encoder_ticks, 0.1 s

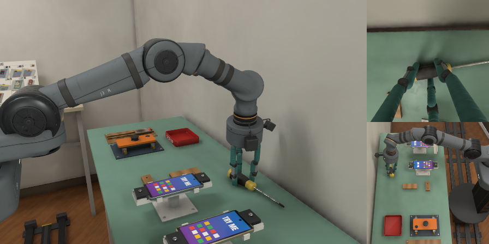R joints 5 5 64 55 -8 66 110, 738 -59 870, 12 13 -99, 61 -79 -3, 45. Torso joints 769. Base. Camera 241 -630 1307, 44 84 -33, 88 -47 -2
2105,2101,2774,2670,1956,2802,3298,45,769,0,0,2048

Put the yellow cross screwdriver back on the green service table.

2105,2100,2774,2670,1956,2803,3298,66,769,0,0,2048
